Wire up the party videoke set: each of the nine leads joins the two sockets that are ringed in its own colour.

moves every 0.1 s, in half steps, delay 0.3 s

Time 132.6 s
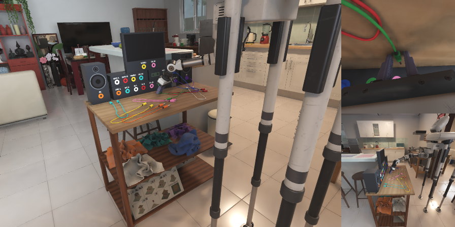C523 R473601583455585528447500415026e585536541

R500498500
R503492500
R507480497500502500500
R511466498500506500500
R516454502500510500500
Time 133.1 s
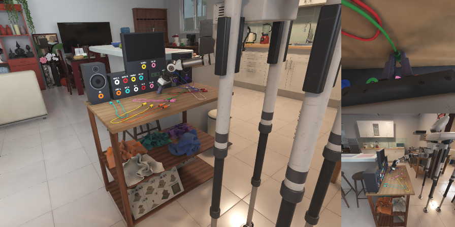C523 R473601583455585528447500415012e585536541

R525448506500516500500e521470498
R531452515500520500500e522472496
R531464522500526500500e514480498
R525484530500528500500e506492499
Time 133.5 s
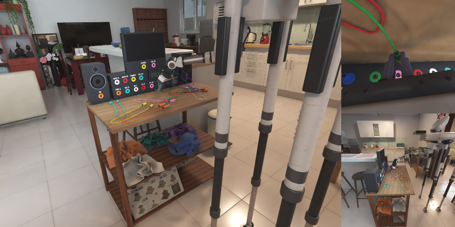C523 R475595582456585530444500417012e587534541

R520504534500530500500e493500503
R510520534500526500500
R499526529500522500500
R492526521500516500500
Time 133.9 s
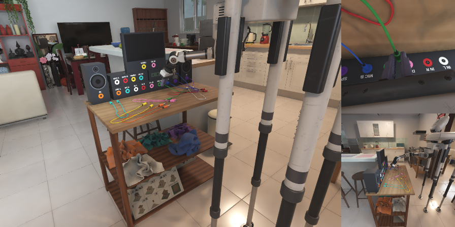C523 R481588586462585537431500428012e590529540

R491518513500512500500
R494510508
hold
hold
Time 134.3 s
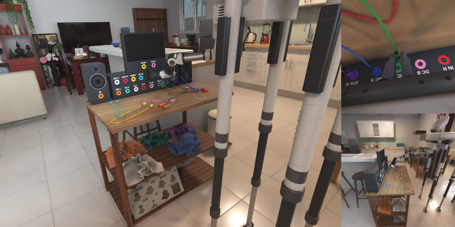C523 R482592592468585542420500440012e586532541

hold
hold
R500498507502502501500
R501496516
R500494524504502501500
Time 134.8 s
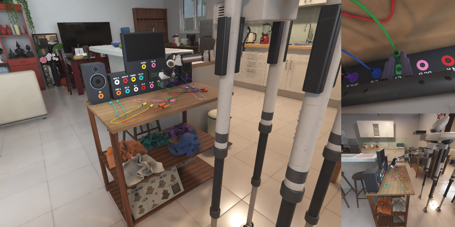C523 R481593593469585543419500442012e585533542

R496492529504500501500
R492494529
R487498525
R484500523e478494507
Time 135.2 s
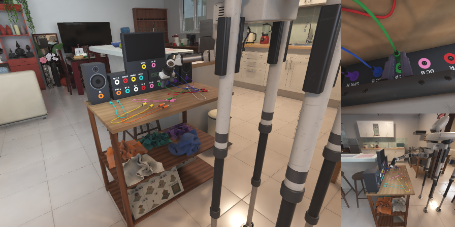C523 R481593596469584544418500443012e584533542

R484498523
R485498521502500501500
R484498523
R484500523505500503500
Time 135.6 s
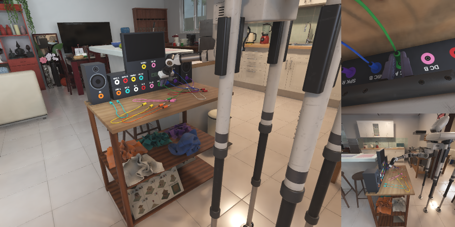C523 R479592601469584545418501442012e581533543

R484498526
R484500526507500505500
R486500520
R488500516
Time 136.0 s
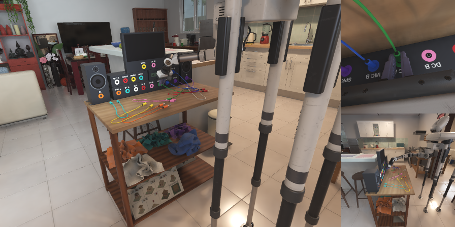C523 R477592604469584545418500442012e578532544

hold
hold
R496500509503500502500
R502500501502500501500
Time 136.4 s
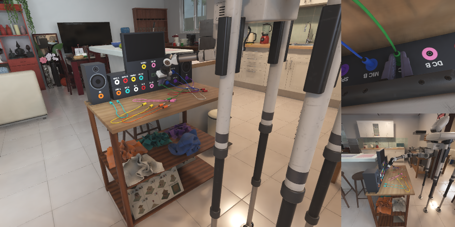C523 R476592606469584545418501442012e576533544

R501500498
R502500497500500500514
hold
hold
hold
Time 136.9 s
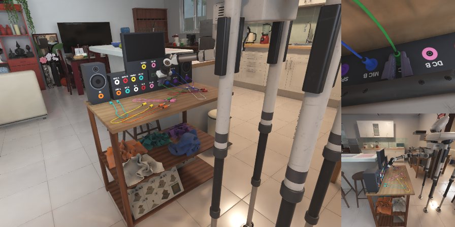C523 R476592606469583545418501442012e577533544

hold
hold
hold
R501496498499500502500
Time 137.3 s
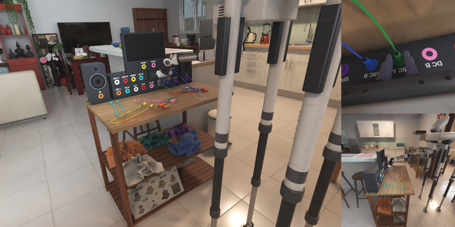C523 R476592605469584545418501442026e577533544

R503492495e507490500
R508484489499496502500
R513478482500490500500
R520474475500484500500
R524472470500480500500
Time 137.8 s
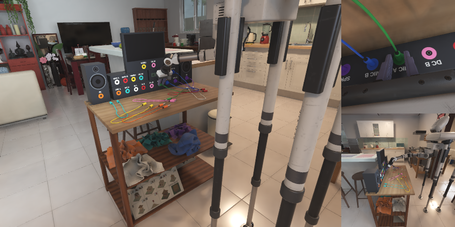C523 R477591605468583545418500442026e578532544

R527472463498472499500
R529474457498466499500e553482484
R528482451498462499500e556486481
R527490448500460500500e555494478
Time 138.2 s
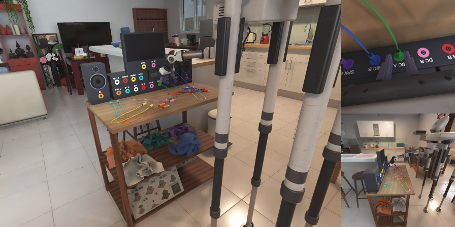C523 R481586599463583541426500433026e585530542

R524496446500460500500
R523500443498460499500
R520504441498460499500
R520504441498458499500
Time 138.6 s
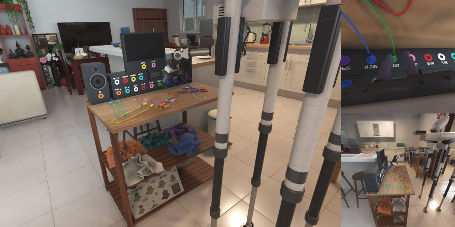C523 R486582589454584530446500416026e595527538

R520506441498458499500e534508480
R520506441500460500500e527506483
R519506440500460500500
R520506441498460499500
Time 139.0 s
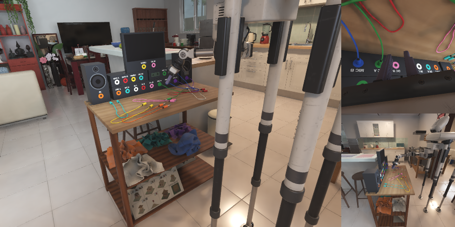C523 R490583579448584517468500405026e604529534

R519504442498458499500
R517506441498458499500
R516506443500458500500e511506491
R514508446501460498500e506504495
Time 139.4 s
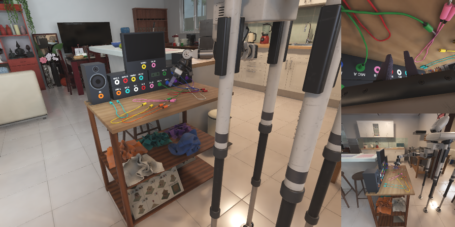C523 R495584566446584500500500400026e609531531

R511512454501460498500e498510499
R505518459498460499500e490518503
R500524468498462499500e481518509
R495526477500464500500e476516513
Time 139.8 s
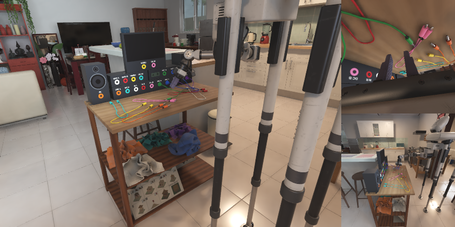C523 R498585554448584485528500404026e611533528

R493526485500470500500e475512514
R491524491500476500500
R492518497501484498500
R497510498501490498500
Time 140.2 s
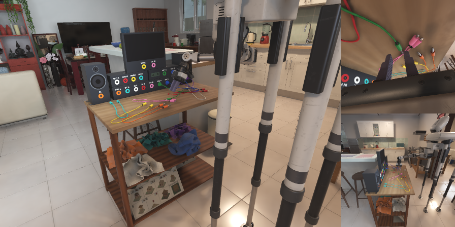C523 R498589548454584472552500415026e608537530

R498504499500494500500
hold
R500500500500500500500
hold
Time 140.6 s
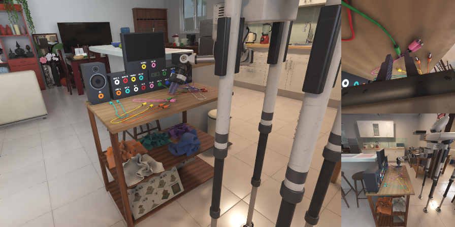C523 R496593548458585467561500421026e605538532

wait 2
R496506499
R491514496
R484524491
R481532489
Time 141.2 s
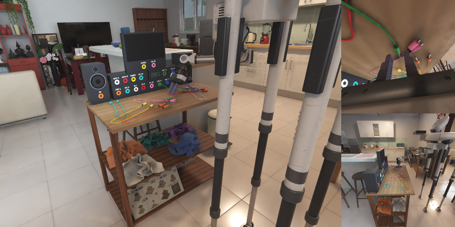C523 R496593547458585467562500421026e604539532

R481532489
R485528490
R492518494
R495512497
